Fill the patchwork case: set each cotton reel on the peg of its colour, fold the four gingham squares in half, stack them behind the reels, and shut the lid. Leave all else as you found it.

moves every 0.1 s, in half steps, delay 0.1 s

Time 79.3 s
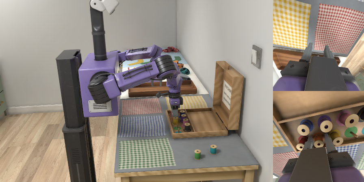C519 R543681645500600500501500400042e524584574 L522654711501600500400501499042e455615758

R499442497e492470485
R502430483e491462469
R505424462e489458450
R511442429e489462428
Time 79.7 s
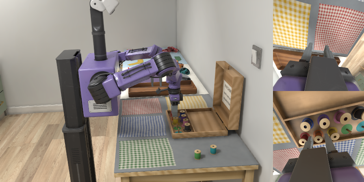C519 R543674645500600500501500400042e523581572 L522654711501600500400501499042e455616758

R515466400e489470410
R517486381e488482395
R518498370e484488389
R519500369e480494389
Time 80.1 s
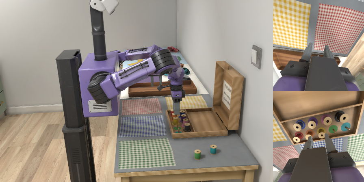C519 R545667630500600501501501400042e521575555 L522654711501600500400501499042e455616758

R519502369e474498391
R519502369e469502393
R520502367e462506393
R517502368e457510398
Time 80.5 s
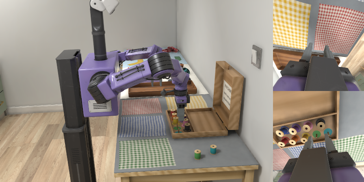C519 R549667610500600501501501400042e517575538 L522654711501600500400501499042e455615758

R518502366e453512402
R519502369498500499500e449516405
R519502369e447520410
R519502369e442522415
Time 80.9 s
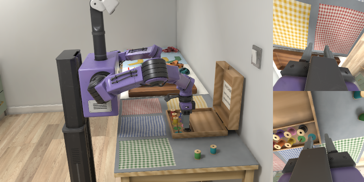C519 R552667589500600501501501400042e509577523 L522654711501600500400501499042e455615758

R519502369e441524421
R520502367e438526427
R519502369e441528435
R517502372e444530443
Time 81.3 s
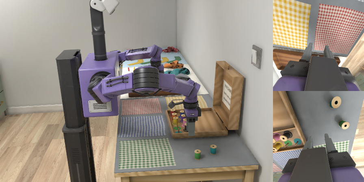C519 R555668569500600501501501400042e500581511 L522654711501600500400501499042e455616758

R516506380e447532449
R514524402
R510546427
R506562456
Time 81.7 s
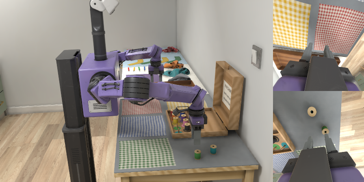C519 R557669551500600501502501400042e493586504 L522653711501600500400501499042e455616758

R504566479
R502560492
R501550498
R498540499
